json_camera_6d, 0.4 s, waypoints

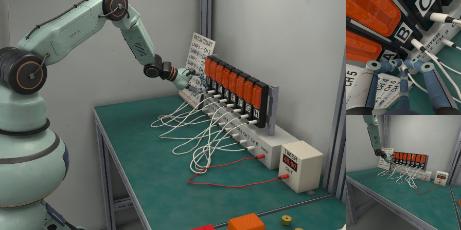R 134 -114 1632, 86 34 39, -41 91 10, 6, tips 0 -12 142, 7 6 145, -9 8 145. Base. Camera 681, -2 -92 -40
{"arm": {"position": [0.134, -0.114, 1.632], "rotation": [0.322, 0.242, -0.915, -0.406, 0.909, 0.098], "gripper": 0.006, "thumb": [0.000, -0.012, 0.142], "index": [0.007, 0.006, 0.145], "middle": [-0.009, 0.008, 0.145]}, "base": [0.000, 0.000, 0.000]}

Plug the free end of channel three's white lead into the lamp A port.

{"arm": {"position": [0.145, -0.114, 1.636], "rotation": [0.321, 0.243, -0.915, -0.407, 0.908, 0.098], "gripper": 0.016, "thumb": [0.000, 0.003, 0.133], "index": [-0.019, -0.011, 0.121], "middle": [0.019, -0.011, 0.121]}, "base": [0.000, 0.000, 0.000]}
